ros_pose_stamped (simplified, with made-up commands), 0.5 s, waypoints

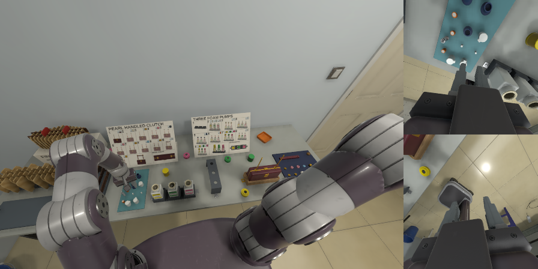R 113 -492 302, 0 0 -100, -64 -76 0, 53. L 453 266 133, -1 -1 -100, 18 -98 1, 22. Base. Camera 19 -20 911, 67 -17 -72, -24 -97 0
right_pose: {position: {x: 0.1126, y: -0.4925, z: 0.3017}, orientation: {x: 0.939, y: -0.343, z: 0.001, w: 0.002}}
right_gripper: {position: 0.0528}
left_pose: {position: {x: 0.4528, y: 0.2657, z: 0.1333}, orientation: {x: 0.996, y: 0.088, z: -0.006, w: 0.006}}
left_gripper: {position: 0.0220}
base: {forward: 0.0000, left: 0.0000, turn_left: 0.000}

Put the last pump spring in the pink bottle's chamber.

right_pose: {position: {x: 0.1128, y: -0.4917, z: 0.3020}, orientation: {x: 0.939, y: -0.343, z: 0.001, w: 0.002}}
left_pose: {position: {x: 0.4695, y: 0.3482, z: 0.0890}, orientation: {x: 0.996, y: 0.094, z: -0.002, w: 0.003}}
base: {forward: 0.0001, left: 0.0001, turn_left: 0.000}
